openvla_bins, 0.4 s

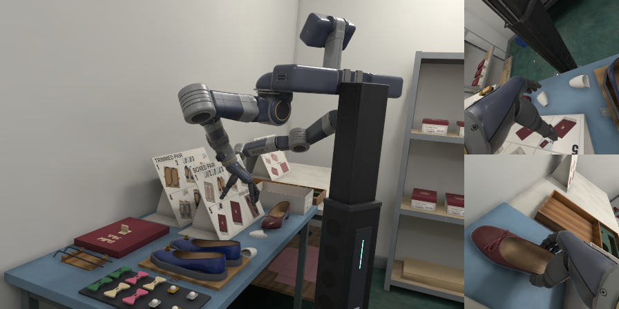R 12 178 2014, -25 96 15, 38 -4 93, 62, tips 15 8 124, 21 84 126, 4 86 125, -12 83 122, -27 81 109. L 22 164 1413, -18 95 25, -98 -19 3, 96, tips 15 12 123, 21 -106 124, 4 -106 125, -13 -107 122, -28 -104 102. Base. Camera 553, 6 -98 -16

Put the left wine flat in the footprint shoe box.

128 126 128 128 128 128 113 130 161 120 128 114 126 128 117 127 128 127 127 128 131 128 128 128 128 128 128 128 255 128 128 128 128 128 128 128 128 128 128 128 128 128 128 128 128 128 128
